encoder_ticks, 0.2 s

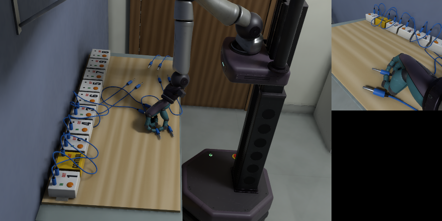R joints -18 60 21 113 2 -33 12, 426 347 9, -12 42 -90, 96 28 0, 2, tips 18 34 106, 19 57 108, 7 44 65, -10 41 58, -21 40 52. Torso joints 789. Base. Camera 455 1613 1111, -4 -79 -61, -100 -1 7
1841,2733,2284,3331,2072,1669,2190,2,18,34,106,19,57,108,7,44,65,-10,41,58,-21,40,52,789,0,0,2048

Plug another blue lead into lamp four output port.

1841,2730,2284,3332,2073,1671,2190,0,18,40,103,20,51,105,7,44,64,-10,41,56,-21,40,52,789,0,0,2048
